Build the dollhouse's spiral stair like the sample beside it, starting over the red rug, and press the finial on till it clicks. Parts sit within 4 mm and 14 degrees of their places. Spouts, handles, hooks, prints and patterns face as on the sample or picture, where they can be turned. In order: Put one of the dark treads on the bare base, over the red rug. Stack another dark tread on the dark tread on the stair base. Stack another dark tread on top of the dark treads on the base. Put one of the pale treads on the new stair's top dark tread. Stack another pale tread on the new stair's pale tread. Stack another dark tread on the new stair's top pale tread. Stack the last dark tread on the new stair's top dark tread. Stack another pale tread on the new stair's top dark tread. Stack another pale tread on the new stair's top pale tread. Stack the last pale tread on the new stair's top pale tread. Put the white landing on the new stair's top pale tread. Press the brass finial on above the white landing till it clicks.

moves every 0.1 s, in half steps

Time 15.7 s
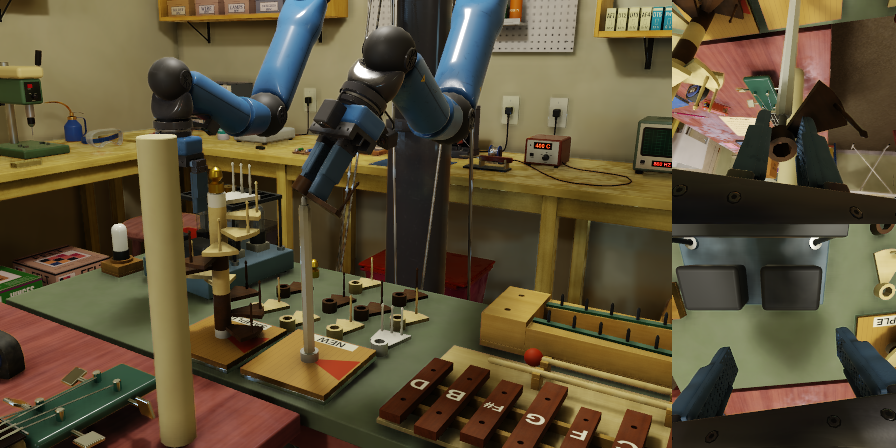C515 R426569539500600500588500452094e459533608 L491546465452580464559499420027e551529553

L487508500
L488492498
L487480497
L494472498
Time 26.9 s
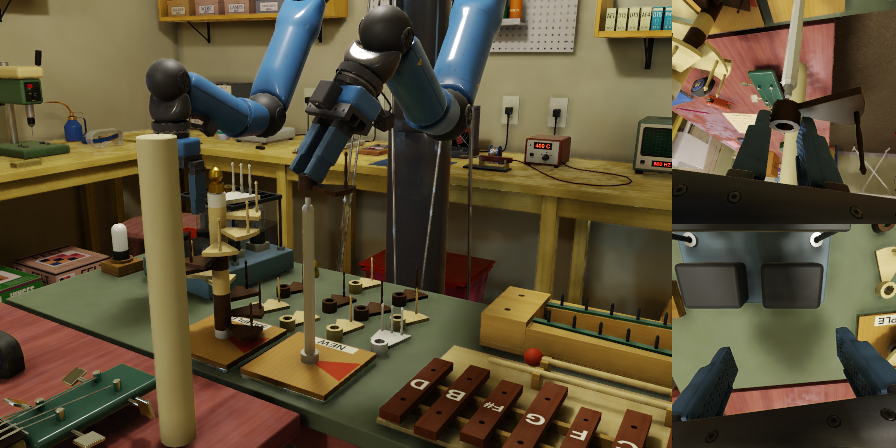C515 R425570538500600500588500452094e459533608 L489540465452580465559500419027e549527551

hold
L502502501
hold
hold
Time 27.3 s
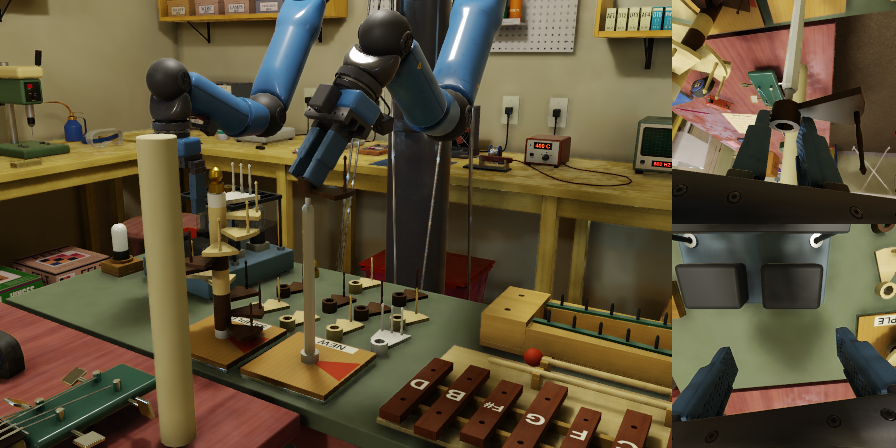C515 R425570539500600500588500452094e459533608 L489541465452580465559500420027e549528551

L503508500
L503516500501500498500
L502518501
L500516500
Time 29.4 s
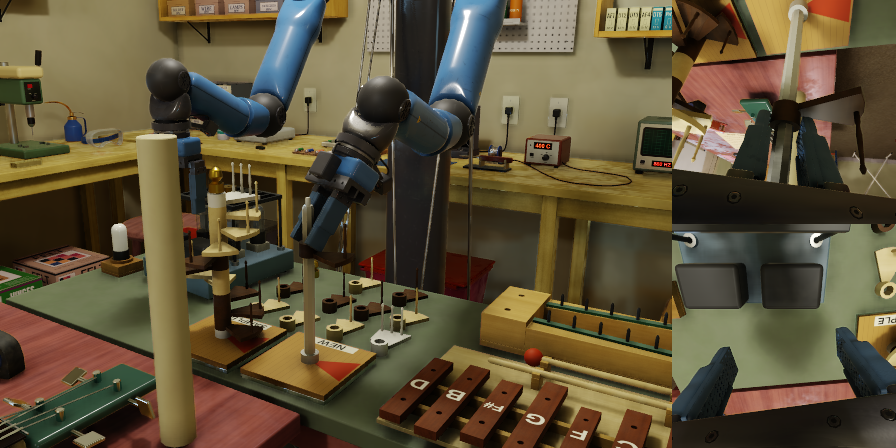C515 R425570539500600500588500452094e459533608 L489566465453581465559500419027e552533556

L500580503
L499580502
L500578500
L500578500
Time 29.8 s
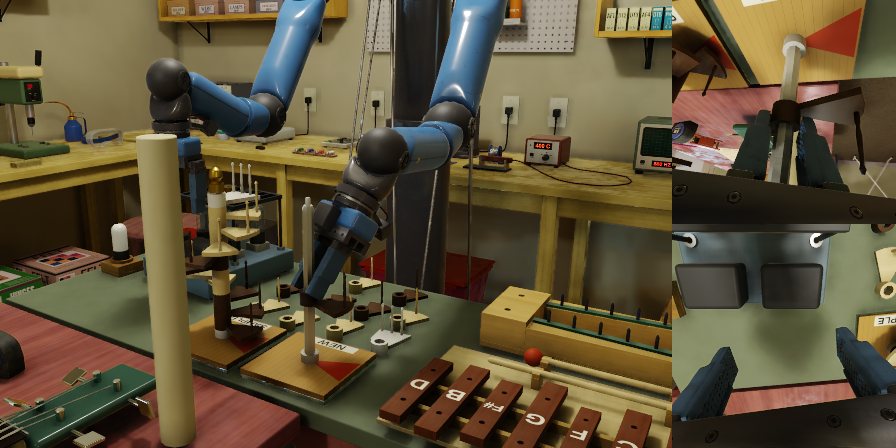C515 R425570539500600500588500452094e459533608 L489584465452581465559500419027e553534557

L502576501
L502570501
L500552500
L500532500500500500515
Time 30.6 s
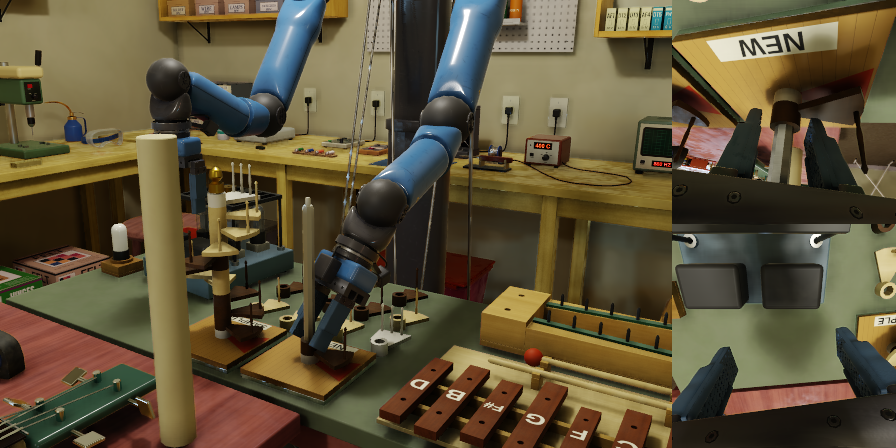C515 R425570539500600500588500452094e459533608 L489602465452581465559500419042e551531554

hold
hold
hold
L511482509
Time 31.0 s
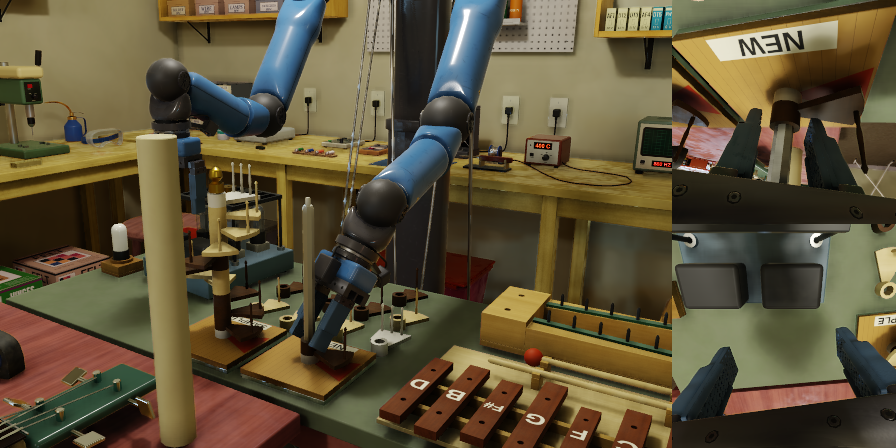C515 R425570539500600500588500452094e459533608 L489601465452581465559500419042e551531554

L523464519500496500500
L537454534500488500500
L547452547500480500500
L545468553500474500500
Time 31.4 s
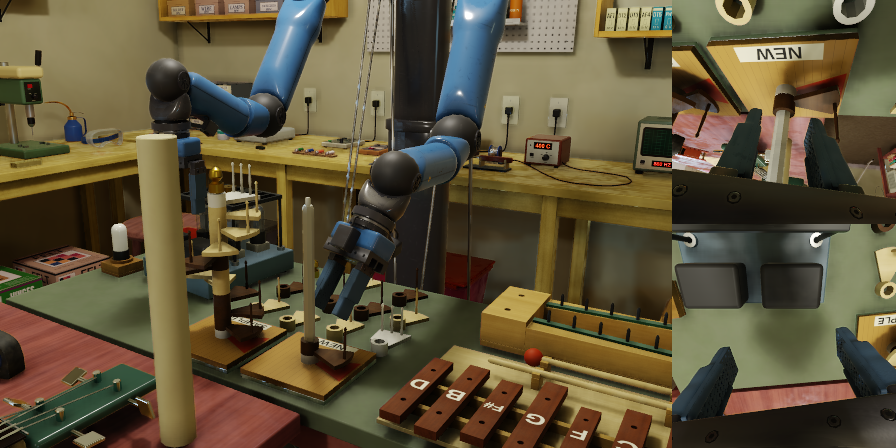C515 R425570539500600500588500452094e458533608 L498591474457581460568500427042e558541567

L535486553500468500500
L520500555500466500500
L511504557500466500500
L502500565500466500500
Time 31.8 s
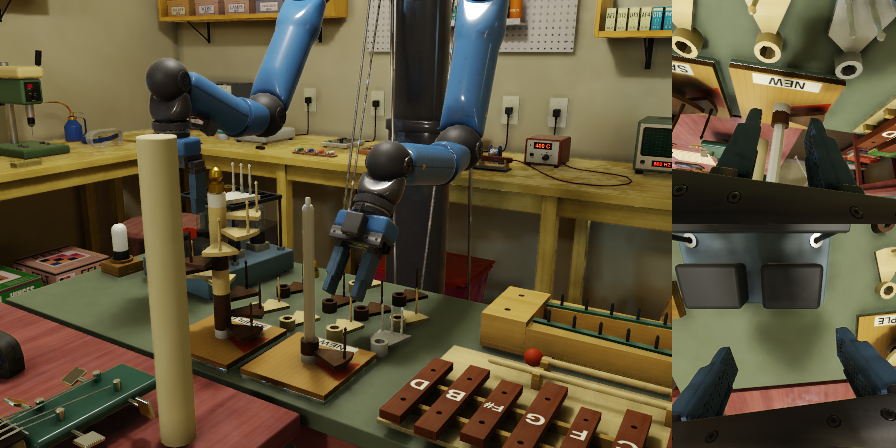C515 R425570539500600500588500452094e459533608 L502591486468581450585500447042e562548582

L496494573500466500500
L489488581500464500500
L483484586500464500500
L480482589500466500500
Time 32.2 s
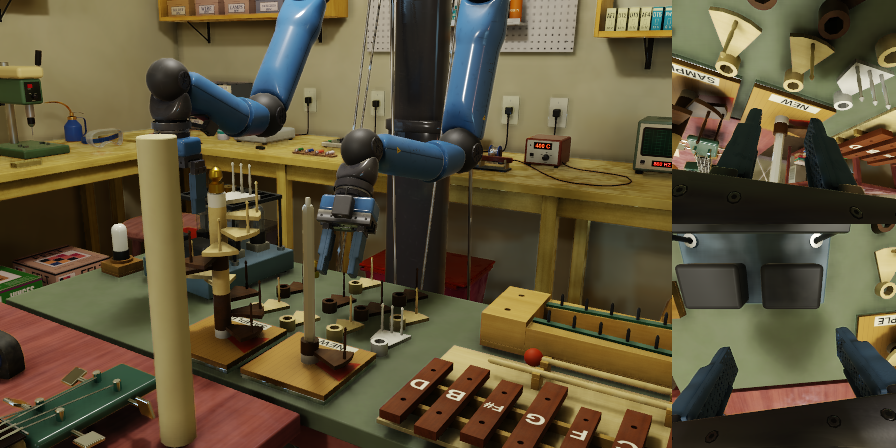C515 R425570539500600500588500452094e458533608 L499588505483581443596500471042e565550593

L482482588500466500500
L487490581500466500500
L492502575500466500500
L493522563502466501500
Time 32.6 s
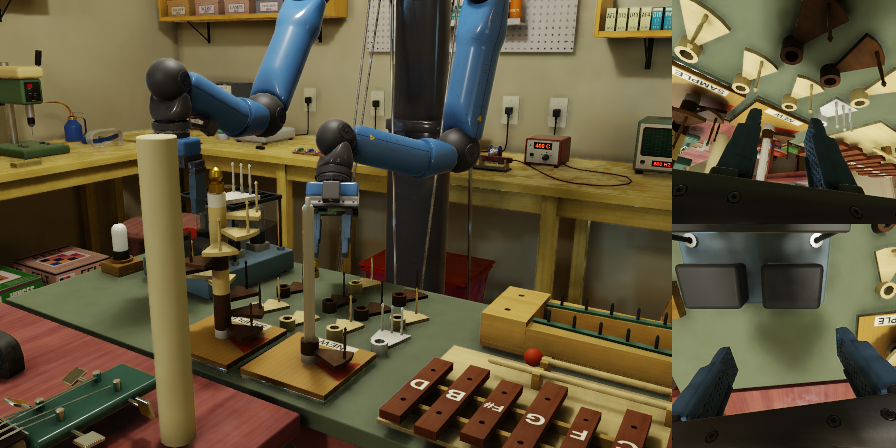C515 R425570539500600500588500452094e459533608 L497587523498580440600500497042e565551599

L493536551502468501500
L495542529500476500500
L498542506501486498500
L501528496
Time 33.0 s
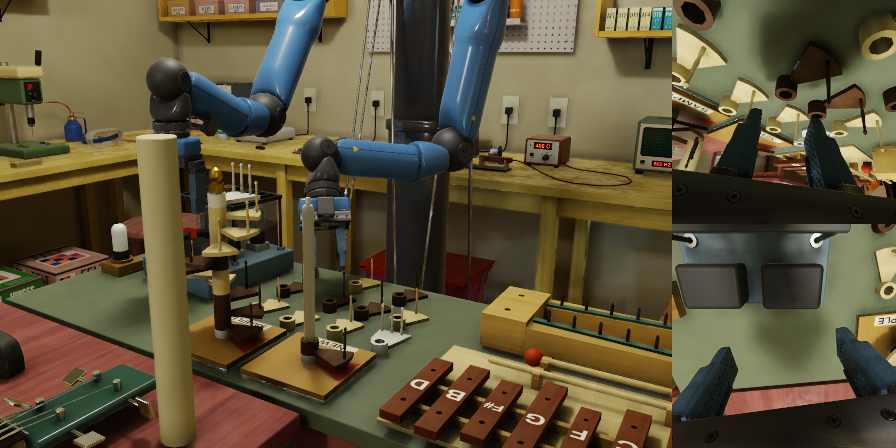C515 R425570539500600500588500452094e459533608 L496596527508580441599500513042e562551599

hold
L500500500
hold
hold
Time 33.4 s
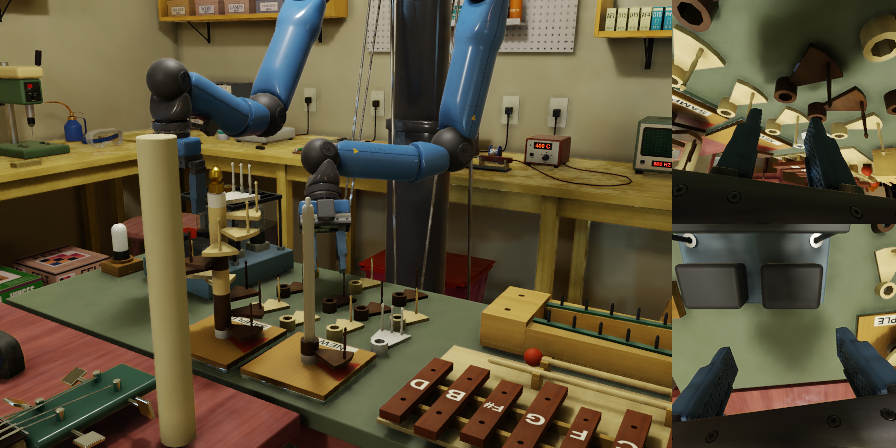C515 R425570539500600500588500452094e459533608 L496596527508581441599500513042e562551599

hold
L502516491
L502534481
L504544475
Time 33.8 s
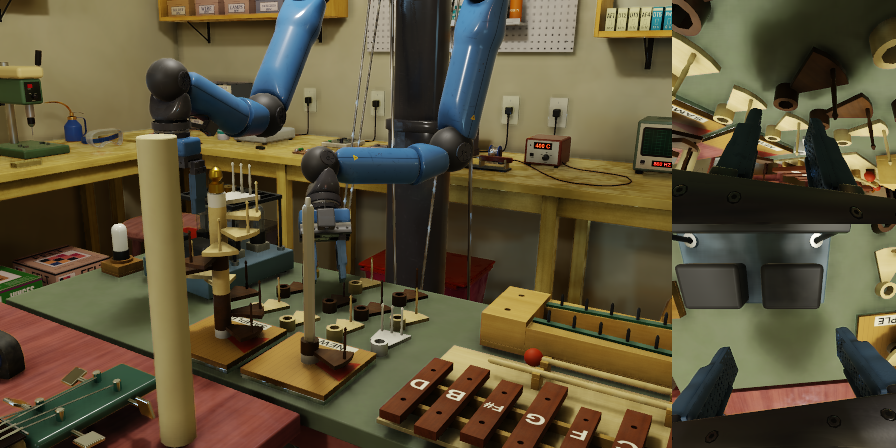C515 R425570539500600500588500452094e459533608 L496601524508581441599500513042e561550598

L504546473
L503538480
L503522487
L502510494
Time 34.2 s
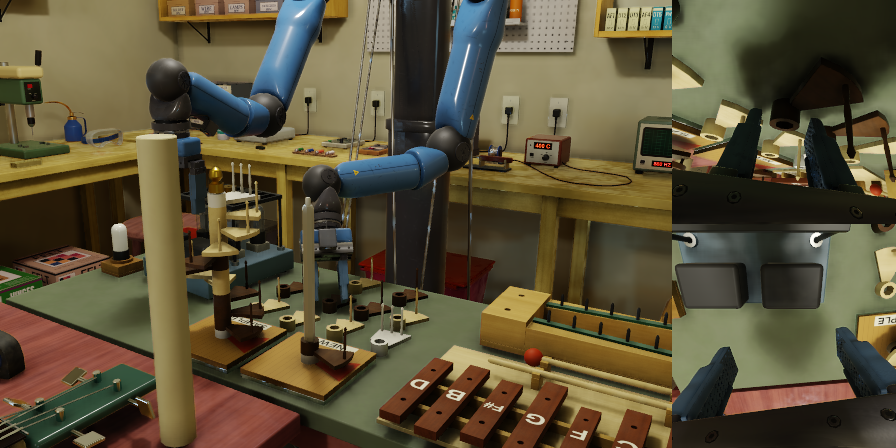C515 R425570539500600500588500452094e459533608 L497608520508581441599500513042e560550596

hold
hold
L499498502500500500477
hold
L500500500
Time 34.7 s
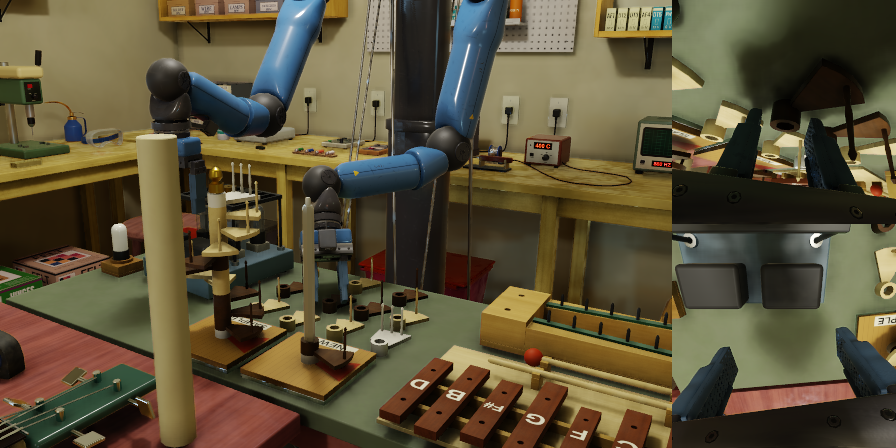C515 R425570539500600500588500452094e459533608 L497608520508581441599500513042e560550596

hold
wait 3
L500498500500500500492
hold
hold
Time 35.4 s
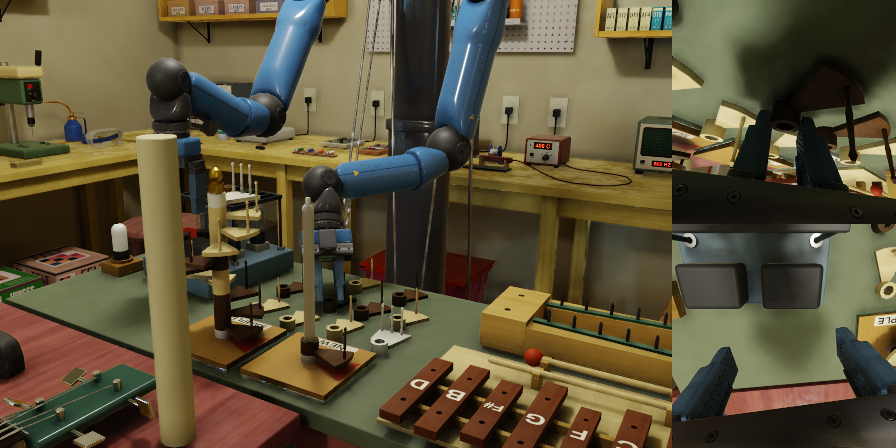C515 R425570539500600500588500452094e459533608 L497608520508581441599500513027e560550596

L501474498499502502500
L504446495499504502500
L511424486500508500500
L516408470500514500500
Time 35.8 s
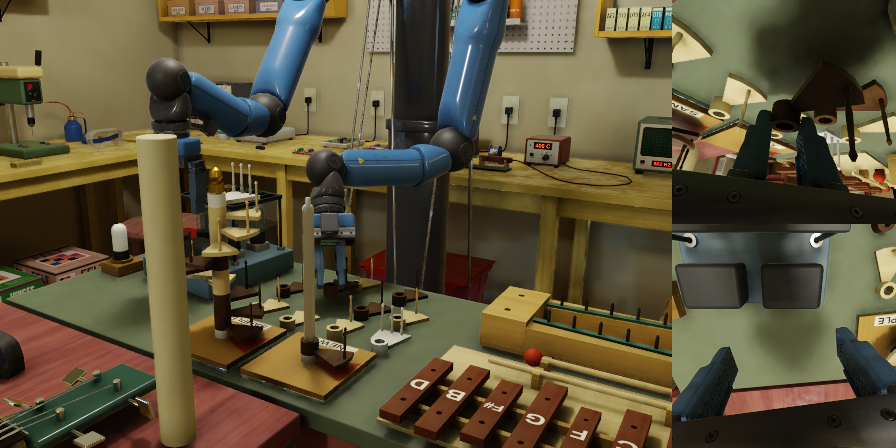C515 R425570539500600500588500452094e459533608 L498598519505580441600500509027e562550597

L516406454500522500500
L510412442501530498500
L498416435500532500500
L486418430498532499500
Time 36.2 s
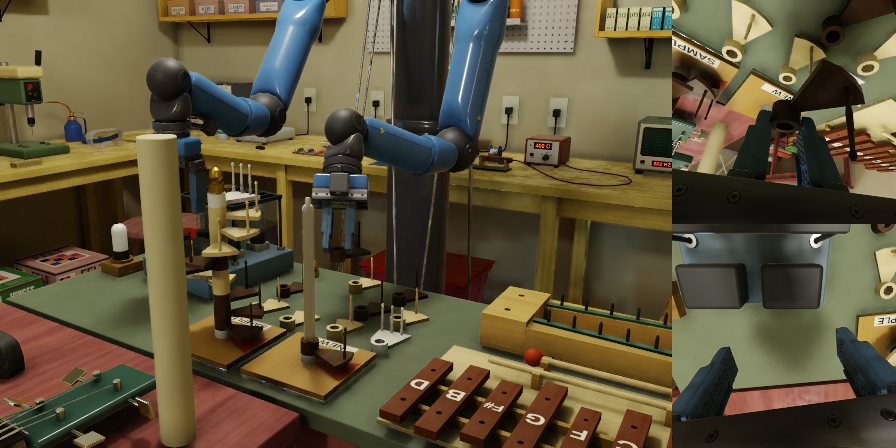C515 R425570539500600500588500452094e459533608 L500578507492581442599501488027e562550593

L478418429498532499500
L474418430500530500500
L475416434500530500500
L480414435500530500500
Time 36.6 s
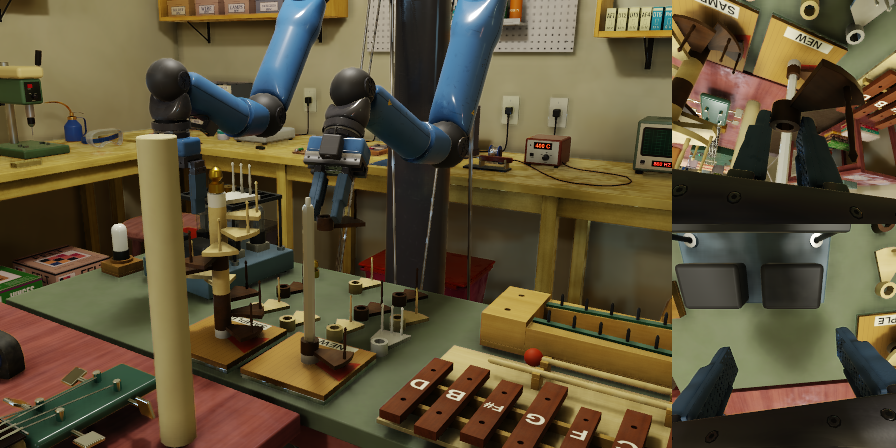C515 R425570539500600500588500452094e459533608 L495562493481581444595500467027e554545579

L484414436499530502500
L489416437499528502500
L488424434500530500500
L488438434500530500500
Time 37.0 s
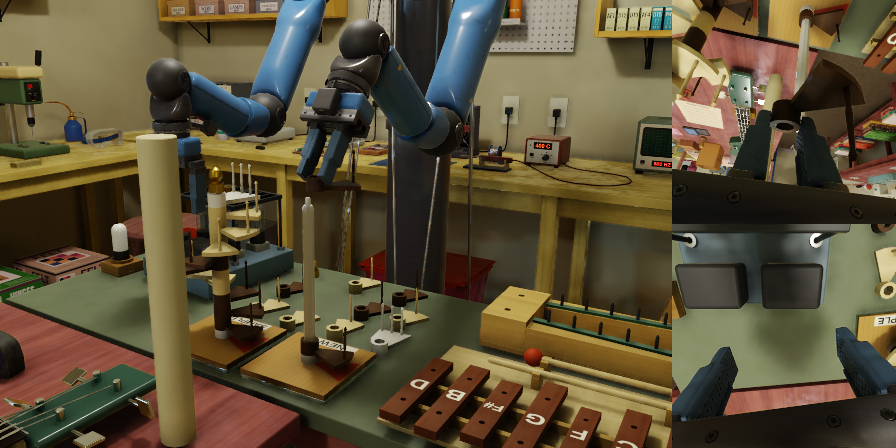C515 R425570539500600500588500452094e459533608 L491541476467581451583500444027e548535562

L489470440500526500500
L490498451500520500500
L495516471499512502500
L497520488497506500500
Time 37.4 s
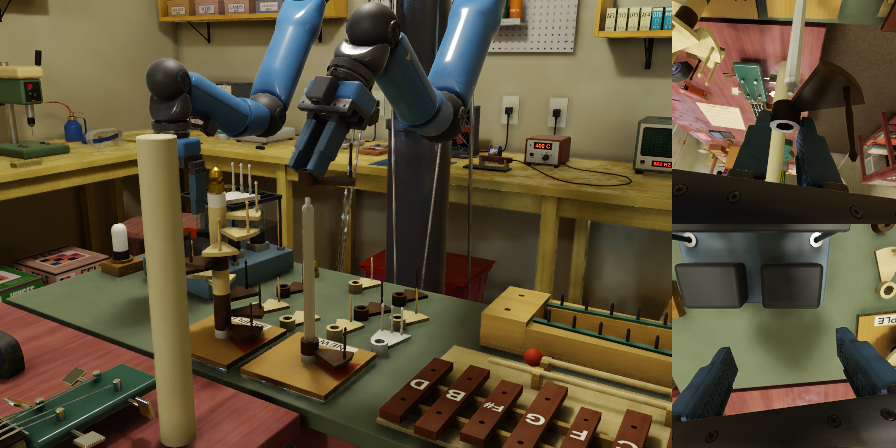C515 R425570538500600500588500452094e459533608 L489539465459581457573501432027e548529553

L500514497
L500504503500500500500
L500500503
hold
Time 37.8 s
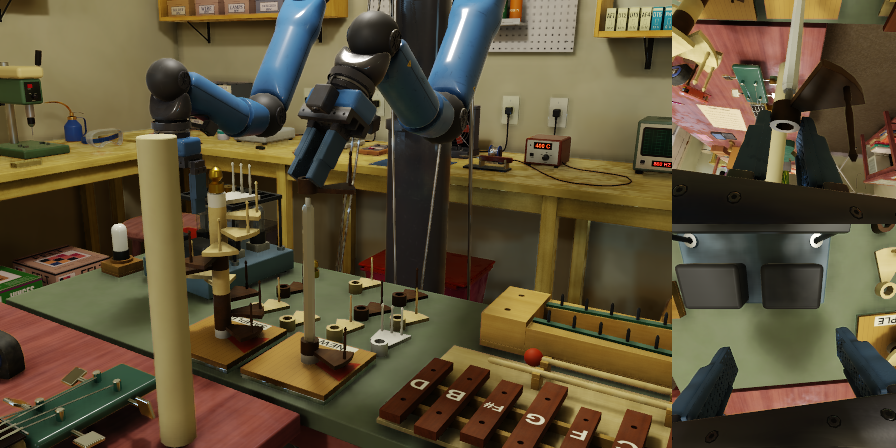C515 R425570539500600500588500452094e459533608 L489541465459580457572500431027e548529553

L500500500
L500508500
L502516501501498498500
L502518501
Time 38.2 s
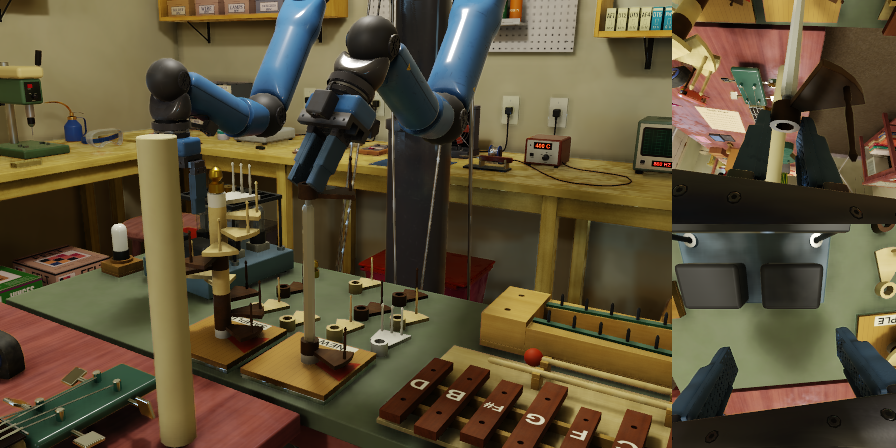C515 R425570539500600500588500452094e459533608 L489543465460581457573500431027e548529554

L500516500
L500510500
hold
hold
hold
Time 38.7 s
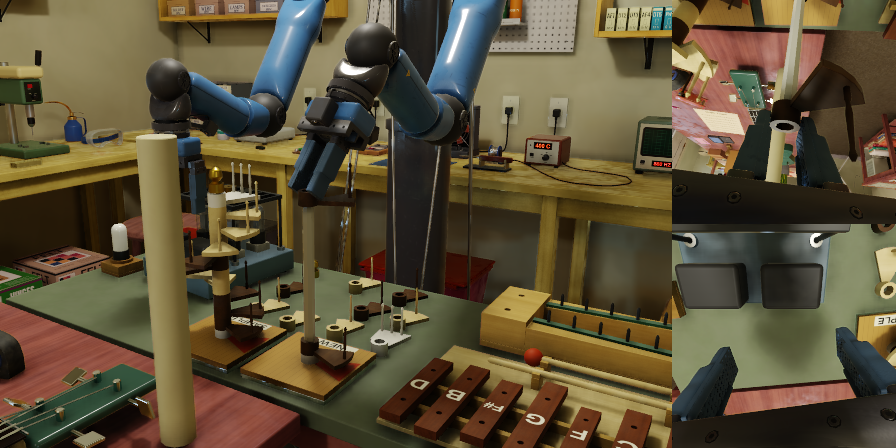C515 R425570539500600500588500452094e459533608 L489545465460581457573500432027e548530554

L502502501
L502510501
L500530500
L500550500
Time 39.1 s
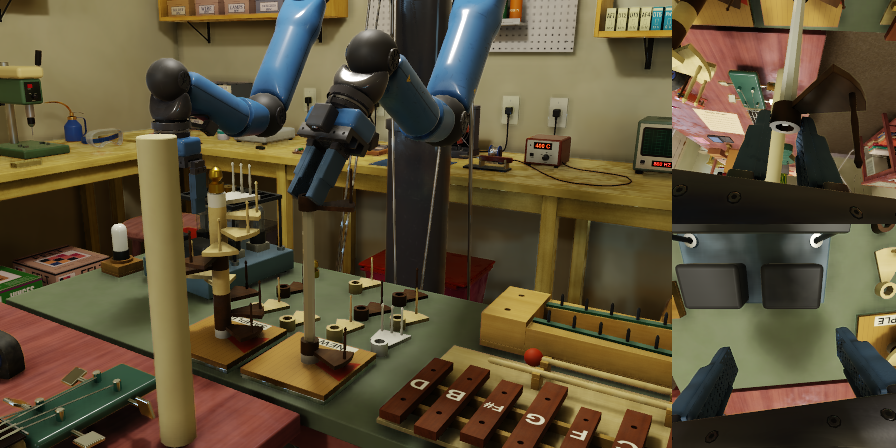C515 R425570539500600500588500452094e459533608 L489548465459580456573500432027e549531555

L502580501
L502600501
L503600502
L503602502
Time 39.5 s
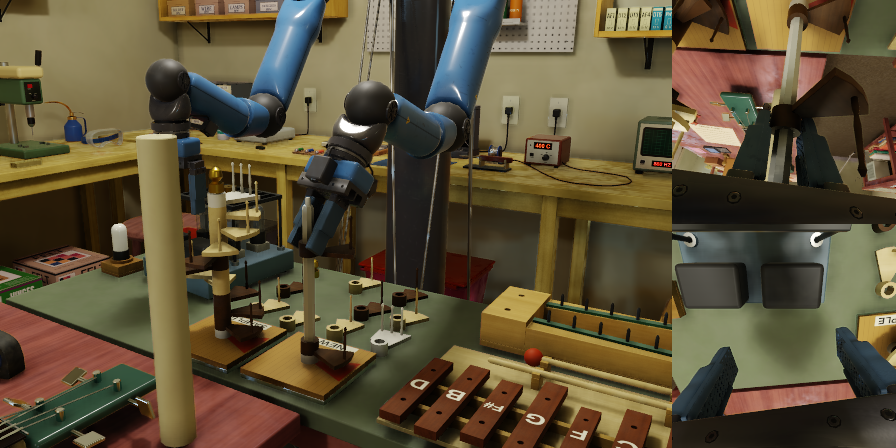C515 R425570538500600500588500452094e459533608 L488567464459580456573500432027e551534559

L503596505
L505602507
L507602508
L506618505
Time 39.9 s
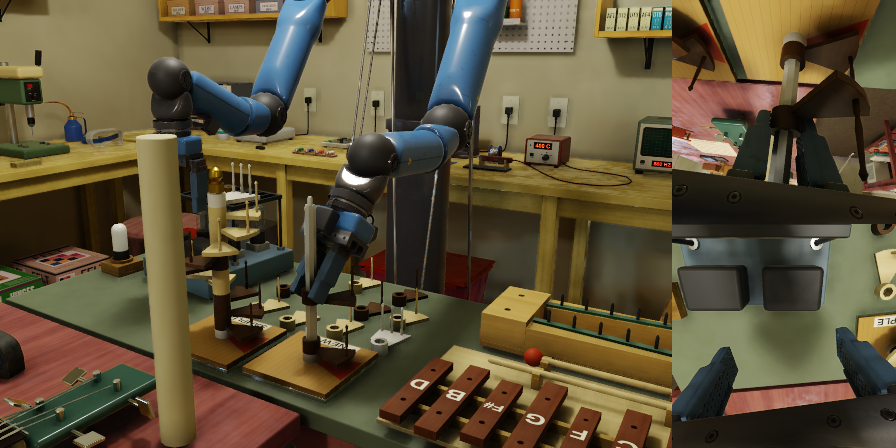C515 R426569539500600500588500452094e459533608 L489586465458579455573500432027e552536561

L503580500
L502556501504500495516
L502538504
hold
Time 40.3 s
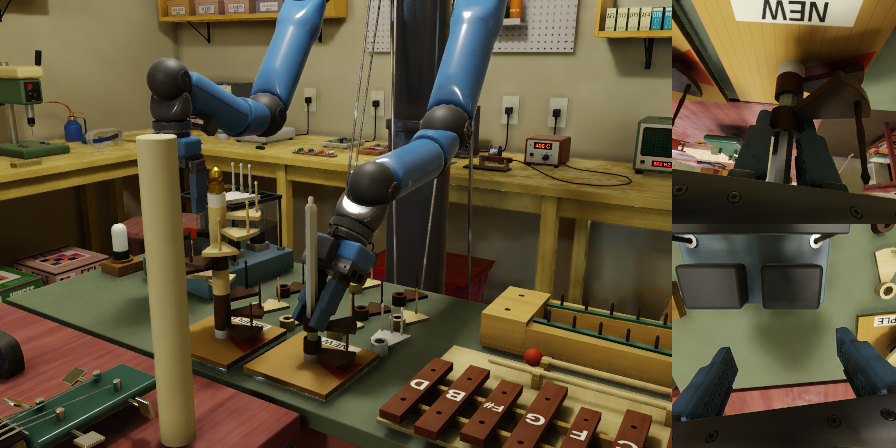C515 R426570539500600500588500452094e459533608 L490595465459579455573500432032e552535561

hold
hold
hold
hold
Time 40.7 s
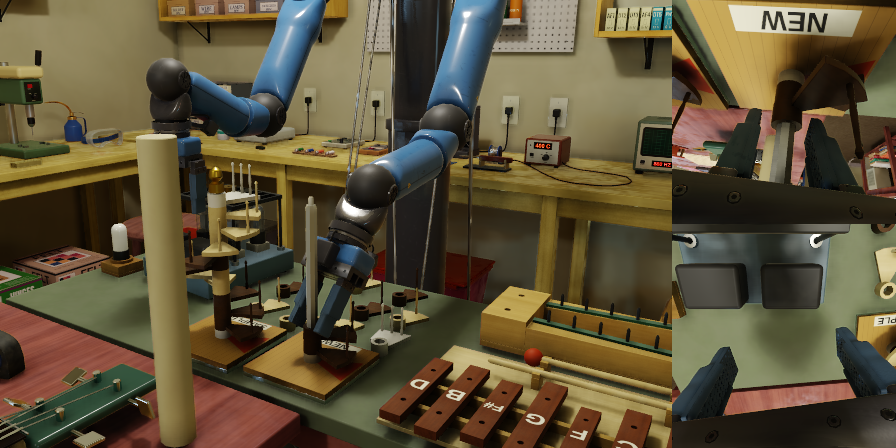C515 R425570539500600500588500452094e459533608 L490596465460580456573500432043e551535560

hold
hold
L505478504
L513456513
L526440528503502500500
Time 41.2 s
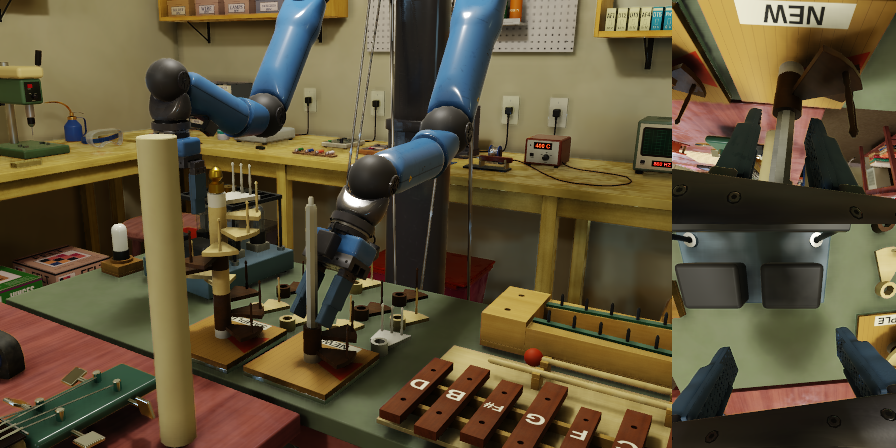C515 R425570538500600500588500452094e458533608 L490593466460580456573500432043e553537562

L537430540502504501500
L550432550500508500500
L558442559500510500500
L561458564500512500500
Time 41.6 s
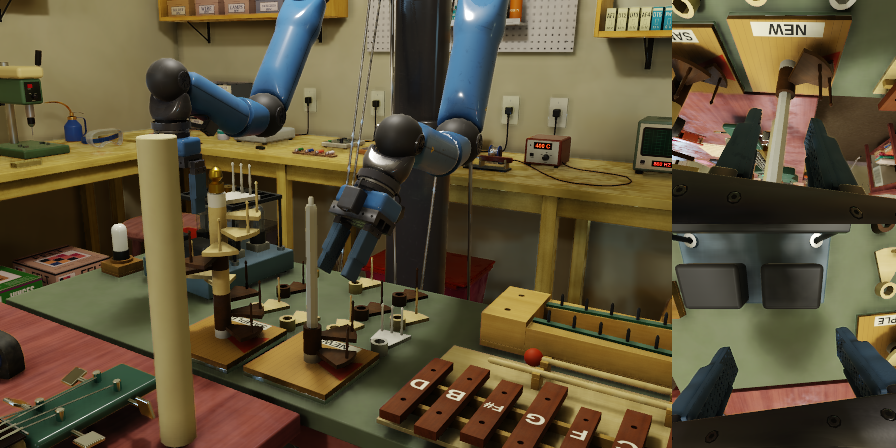C515 R425570539500600500588500452094e458533608 L499579475458581458570500429043e560544572

L564474571500514500500
L561488577500516500500
L559500580500518500500
L556514583500518500500
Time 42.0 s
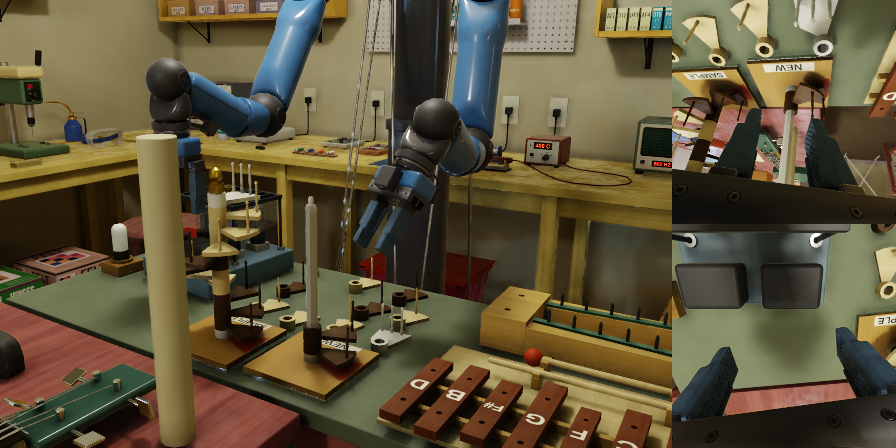C515 R425570539500600500588500452094e458533608 L515574494453581464561500421043e570550586

L552524585502518501500
L550528585502518501500
L550530585500518500500
L548534584500520500500
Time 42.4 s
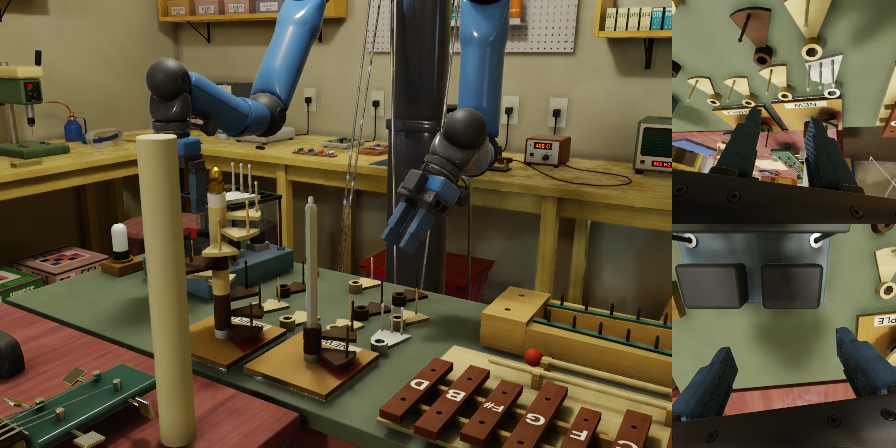C515 R425570539500600500588500452094e459533608 L525579510449580470551500414043e577552605

L546538580500520500500
L539548577501518498500
L526556567501516498500
L510554542500512500500
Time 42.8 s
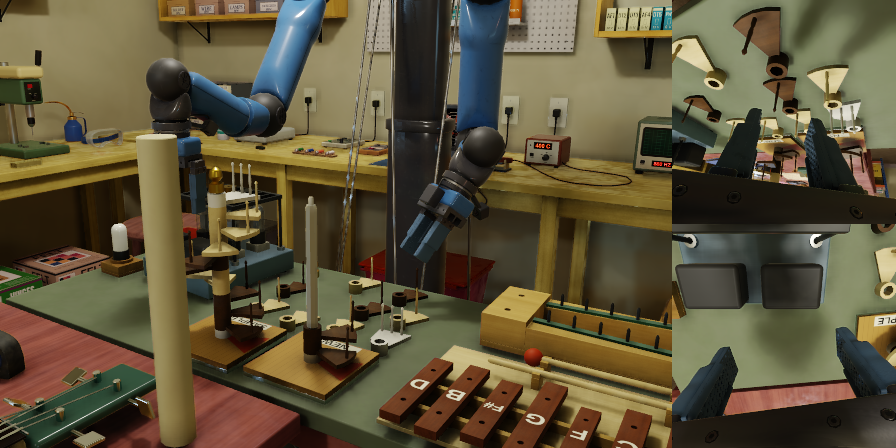C515 R425570539500600500588500452094e459533608 L535590529445581478537500407043e579551620

L496544518
L493526505
hold
hold
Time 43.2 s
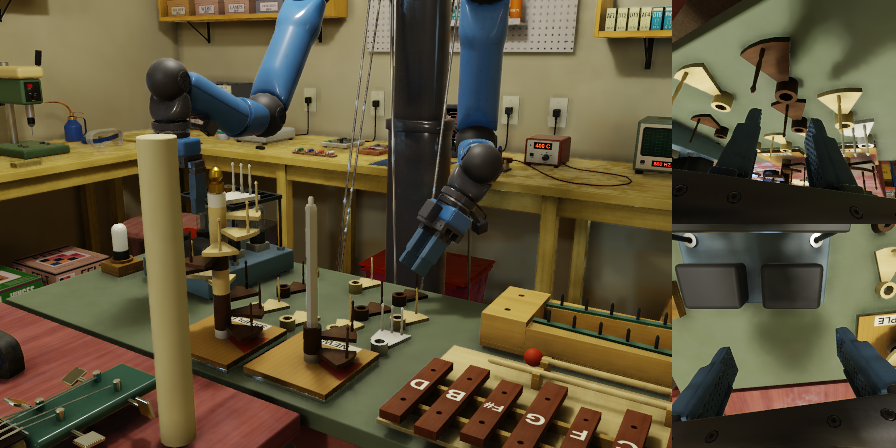C515 R425570538500600500588500452094e459533608 L534596532444580479534500406043e580551623

hold
L492514497
L482532493
L475544490
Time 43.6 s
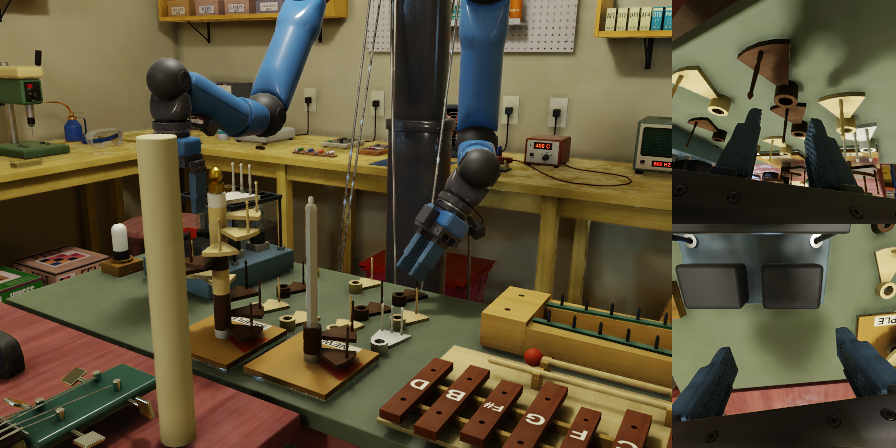C515 R425570539500600500588500452094e459533608 L532600531444581480534500406043e580551621

L473548489
L481538492500502500500
L490522497
L496510499
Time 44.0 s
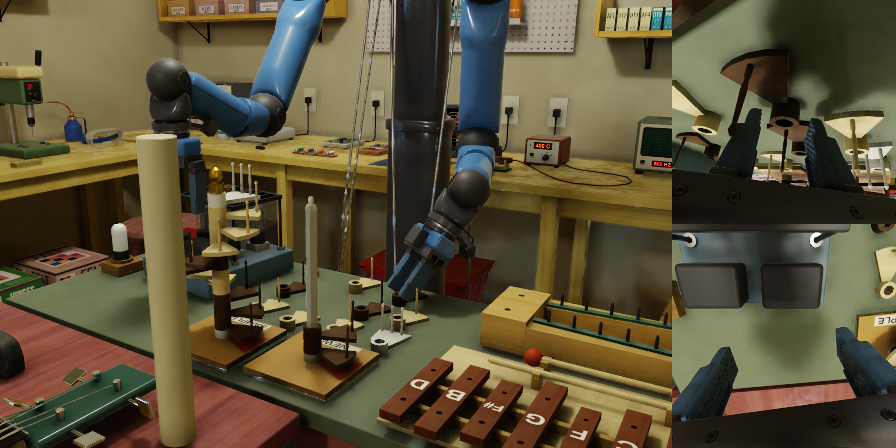C515 R425570538500600500588500452094e459533608 L528608529444581480534500406043e580552618

hold
L500498500
L500498500500498500476
hold
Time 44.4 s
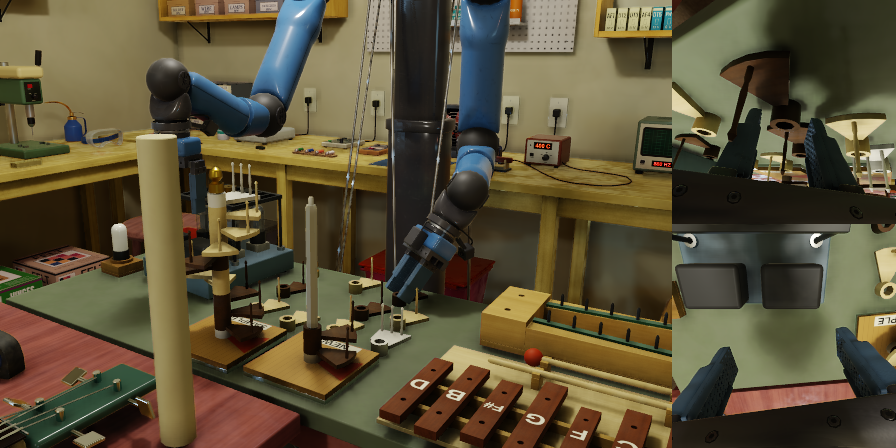C515 R425570539500600500588500452094e459533608 L528608529444581480534500406043e580552618

L500500500500500500500
hold
hold
L500498500
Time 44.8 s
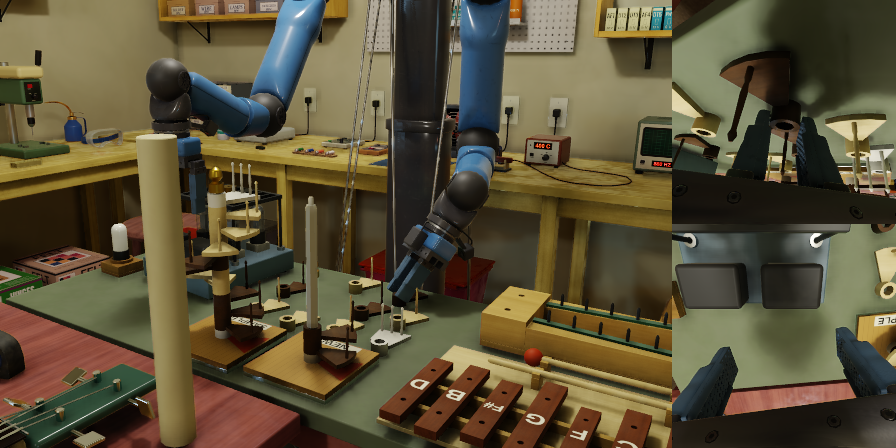C515 R425570539500600500588500452094e459533608 L528608529444581480534500406027e580552618

hold
hold
hold
L498476496
L495450491
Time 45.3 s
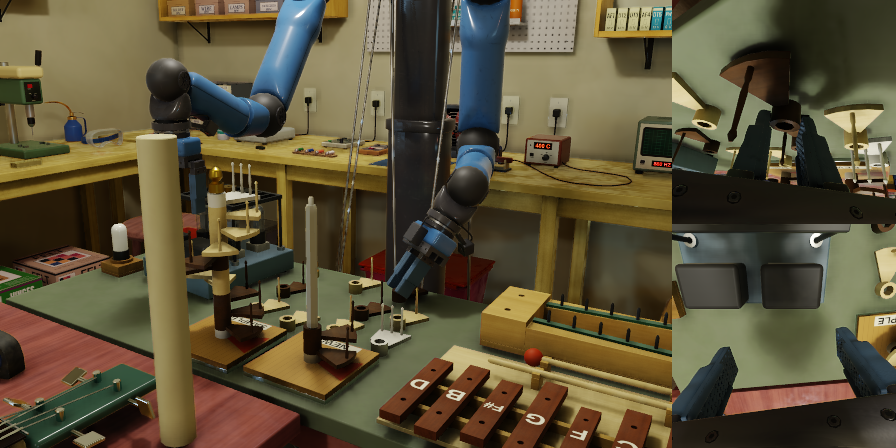C515 R425570539500600500588500452094e459533608 L527605528444581480534500406027e580552618

L486430479
L479416465
L472414452
L465420441
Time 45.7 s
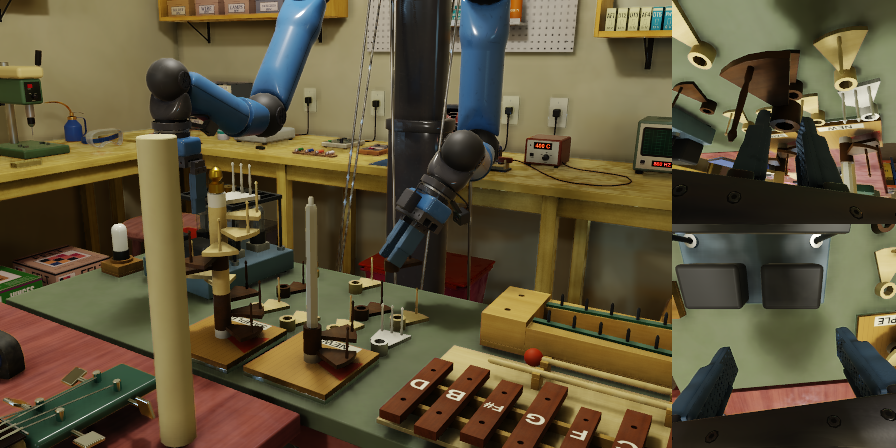C515 R425570539500600500588500452094e459533608 L522587520444581480534500406027e578552609

L461424436
L460426435
L463426435500498500500
L463426435
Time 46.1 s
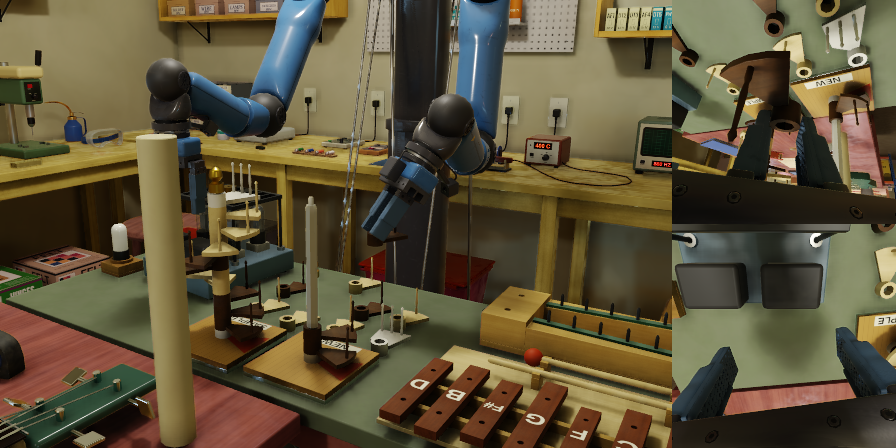C515 R425570539500600500588500452094e459533608 L513570505445581479535500406027e572551590

L460424438
L462422439
L465422439
L463424437
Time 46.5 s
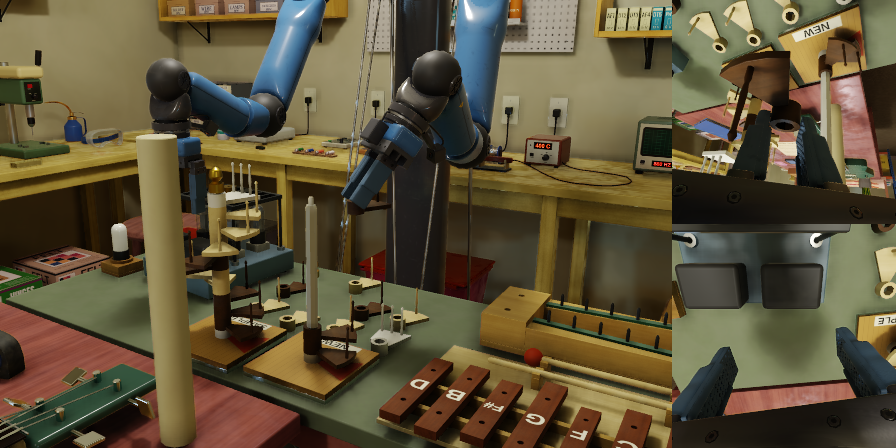C515 R425570539500600500588500452094e459533608 L506555493445581480535500406027e564544571

L460426438499498502500
L458430434
L458440431500496500500
L458452431500494500500
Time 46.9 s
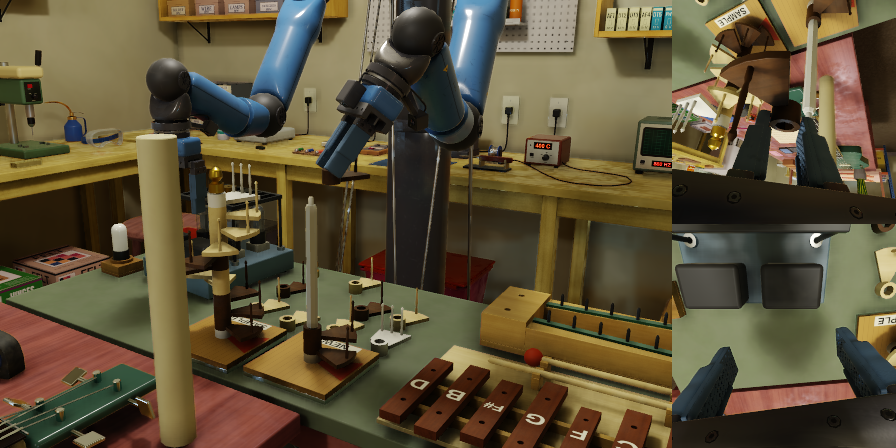C515 R425570539500600500588500452094e459533608 L496539476445581479537501407027e556532554

L465478439497492500500
L472504452497492500500
L482518471500494500500
L494520488
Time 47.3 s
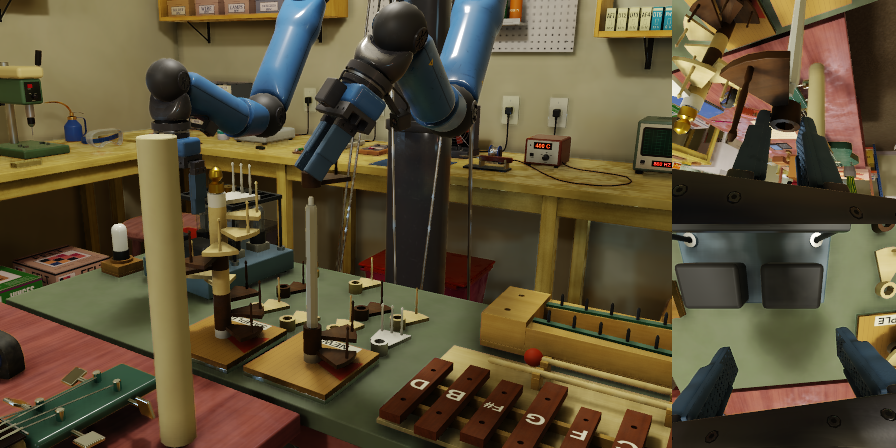C515 R425570539500600500588500452094e459533608 L490540466446581476541500409027e551525547

L500514497
hold
hold
L500508500
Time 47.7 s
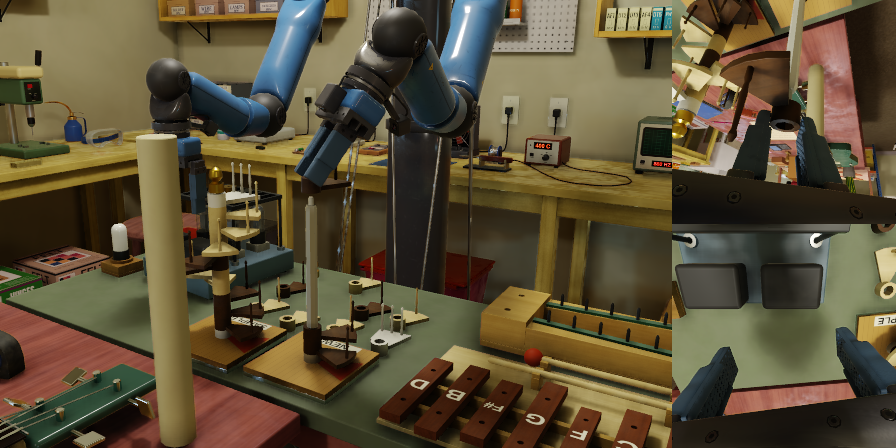C515 R425570539500600500588500452094e459533608 L490541466446581476541500409027e551525548

L500516500499498502500
L502520501
L502518501
hold
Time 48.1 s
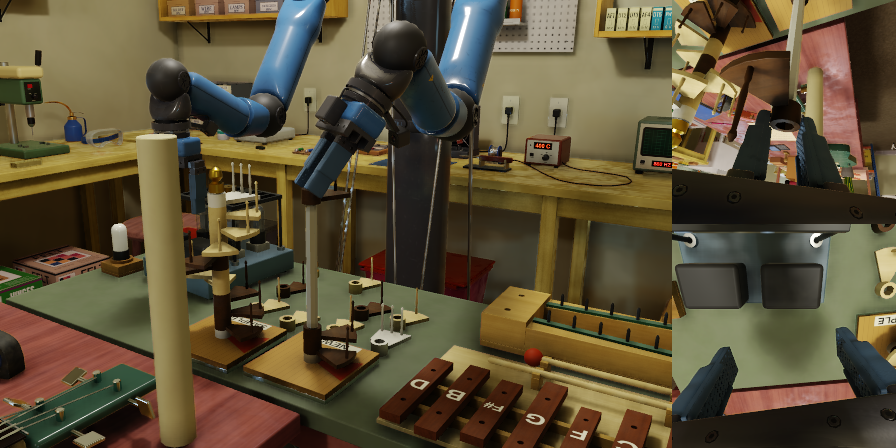C515 R425570539500600500588500452094e459533608 L490545466446580475542500409027e552527549

hold
hold
L499504502
L499512502
L500528500
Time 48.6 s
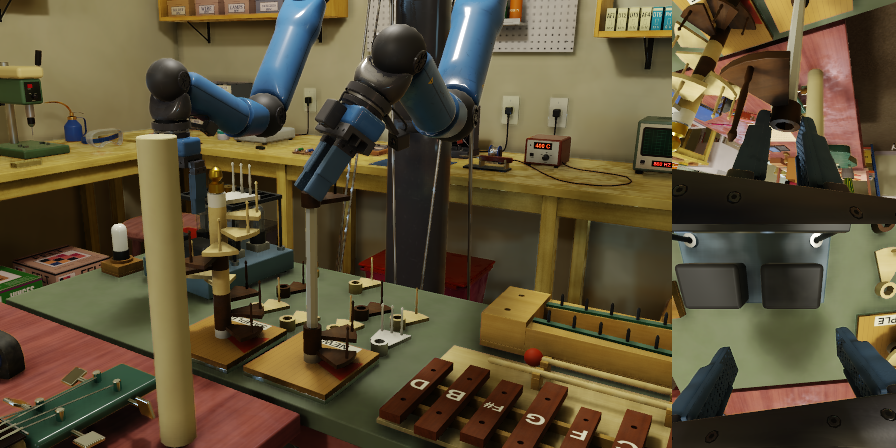C515 R425570539500600500588500452094e459533608 L490546466446580475542500409027e552528550

L500544500
L500560500
L500574500
L502580501
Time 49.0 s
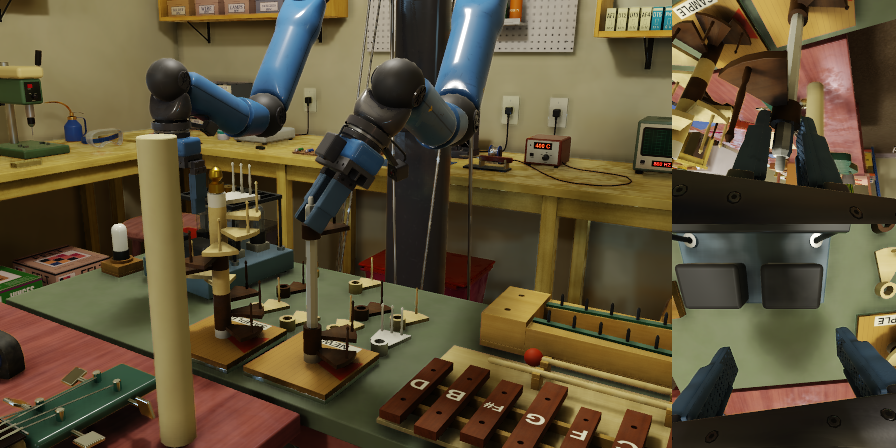C515 R425570539500600500588500452094e459533608 L490557466446580475542500409027e553530552

L502580501
L500580500
L500578500
L502578501
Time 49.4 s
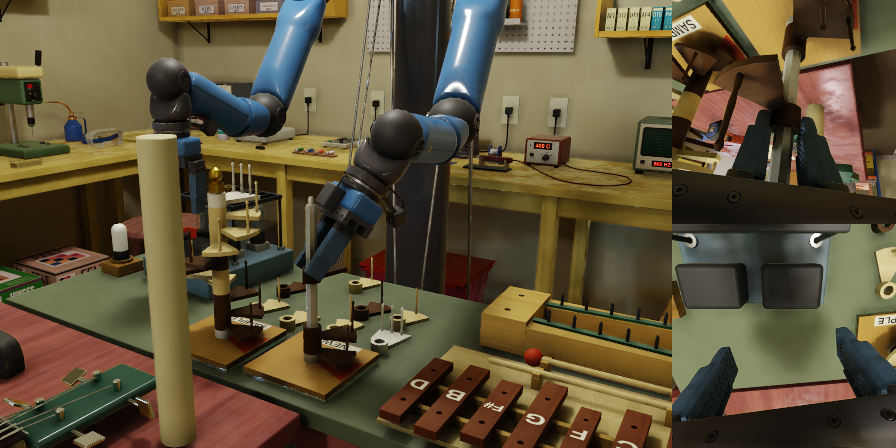C515 R425570539500600500588500452094e459533608 L489576466445580475542500409027e554532554

L503586502
L503564502
L503536502501500498516
L503516502501500498500
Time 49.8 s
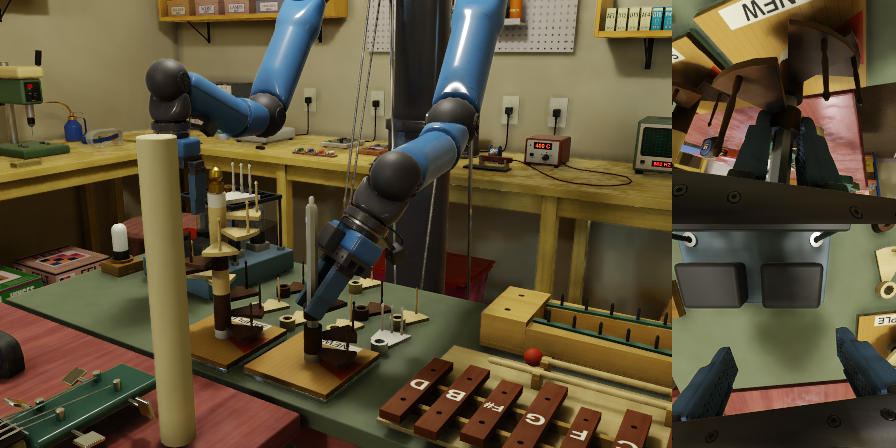C515 R425570538500600500588500452094e459533608 L489590466445580474542500409026e554531554

hold
hold
hold
hold
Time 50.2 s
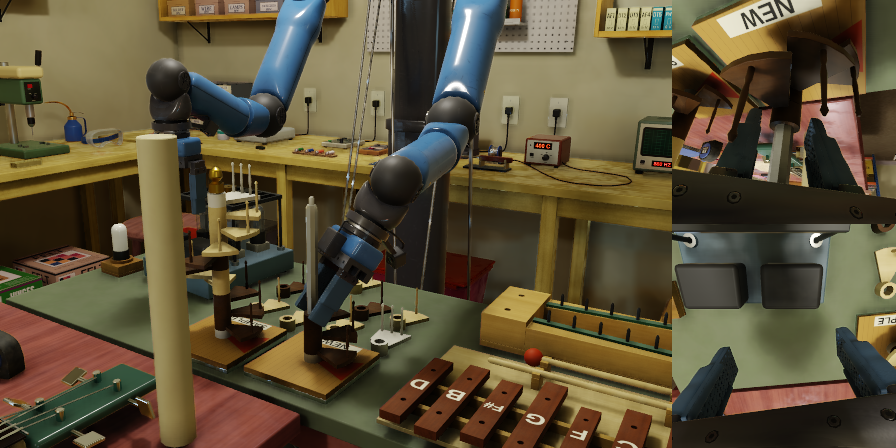C515 R425570538500600500588500452094e459533608 L490592466446580475542500409042e554531553

hold
hold
hold
L508480503
